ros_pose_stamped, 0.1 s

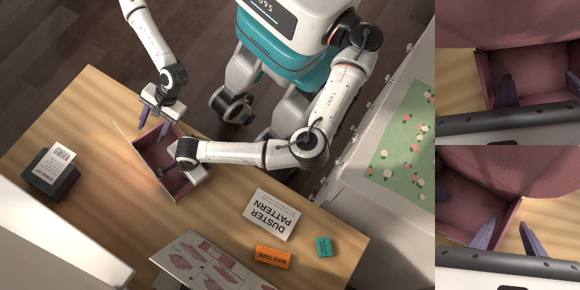R 516 -74 50, 38 -7 -92, 25 -95 18, 60. L 524 96 15, -1 -11 -99, -5 -99 11, 0. Base. Camera 786 477 1338, -28 -27 -92, -73 68 2
right_pose: {position: {x: 0.5158, y: -0.0735, z: 0.0499}, orientation: {x: 0.970, y: 0.140, z: 0.188, w: 0.064}}
right_gripper: {position: 0.0605}
left_pose: {position: {x: 0.5236, y: 0.0961, z: 0.0148}, orientation: {x: 0.998, y: -0.025, z: -0.004, w: 0.057}}
left_gripper: {position: 0.0000}
base: {forward: 0.0000, left: 0.0000, turn_left: 0.000}

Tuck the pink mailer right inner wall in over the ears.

right_pose: {position: {x: 0.5242, y: -0.0721, z: 0.0676}, orientation: {x: 0.925, y: 0.306, z: 0.189, w: 0.121}}
right_gripper: {position: 0.0675}
left_pose: {position: {x: 0.5252, y: 0.0968, z: 0.0007}, orientation: {x: 0.998, y: -0.026, z: -0.002, w: 0.058}}
base: {forward: -0.0001, left: -0.0001, turn_left: 0.000}
